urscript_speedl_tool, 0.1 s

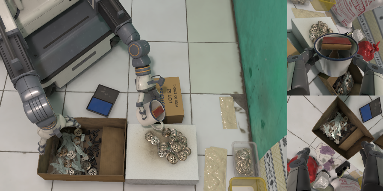R -292 1064 360, 0 100 0, 72 0 69, 126, tips 0 -75 146, 12 74 147, -12 74 147. L 25 1147 490, 18 60 -78, -55 -59 -59, 74, tips 0 47 145, 12 -44 147, -12 -44 147. Camera 1388, 0 90 44, 100 0 0

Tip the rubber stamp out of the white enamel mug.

speedl(in_tool([0.000, 0.000, 0.000, 0.00, 0.00, 0.00]), a=5) # right
rq_move(0) # right
set_thumb([0.000, 0.000, 0.000]) # right
set_index([0.000, 0.000, 0.000]) # right
set_middle([0.000, 0.000, 0.000]) # right
speedl(in_tool([0.012, -0.152, -0.121, 0.46, -0.23, -1.09]), a=5) # left
rq_move(136) # left
set_thumb([0.000, 0.000, 0.000]) # left
set_index([0.000, 0.000, 0.000]) # left
set_middle([0.000, 0.000, 0.000]) # left
